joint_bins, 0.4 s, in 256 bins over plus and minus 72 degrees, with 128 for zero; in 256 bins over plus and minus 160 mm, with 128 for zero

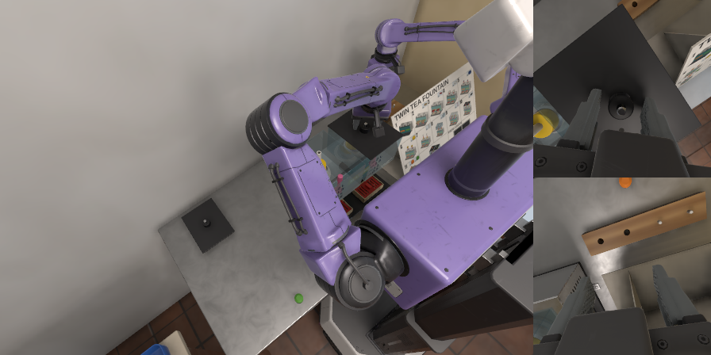R joints 116 64 56 96 -51 -94 63, 519 -368 244, 0 0 -100, -13 -99 0, 70. L joints 129 -2 70 101 -47 -64 65, 377 -146 319, 19 -21 -96, -72 -70 1, 48. Torso joints 785. Base. Camera 5 389 1004, 50 -23 -83, -58 -80 -13

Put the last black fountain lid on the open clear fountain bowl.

128 127 128 128 128 128 128 189 134 146 130 140 134 121 123 131 127 128 128 128
